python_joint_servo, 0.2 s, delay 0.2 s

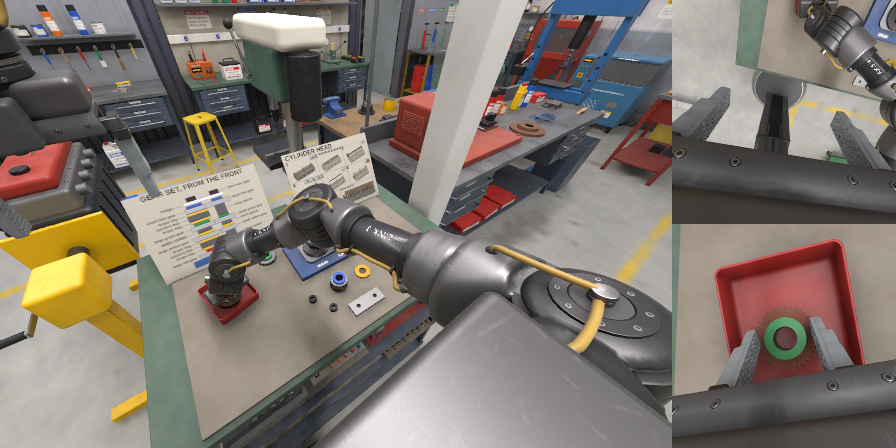R joints 76 0 -113 65 -44 -26 -42, 647 -2 45, 49 12 -87, 23 -97 0, 56. L joints 160 -2 -138 96 -29 65 -166, 454 56 555, 0 0 -100, 0 -100 0, 110. Torso joints 922. Base. Head -35 43. Camera 118 -47 724, 60 -42 -68, -57 -82 0
right.servo_j([1.330, 0.001, -1.980, 1.130, -0.762, -0.459, -0.730])
right.gripper.move(0.056)
left.servo_j([2.793, -0.030, -2.416, 1.678, -0.504, 1.131, -2.902])
left.gripper.move(0.110)
torso.move(0.922)
base.move(0.000, 0.000, 0.000)
head.move(-0.610, 0.749)

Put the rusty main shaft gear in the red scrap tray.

right.servo_j([1.359, 0.014, -1.960, 1.173, -0.800, -0.466, -0.704])
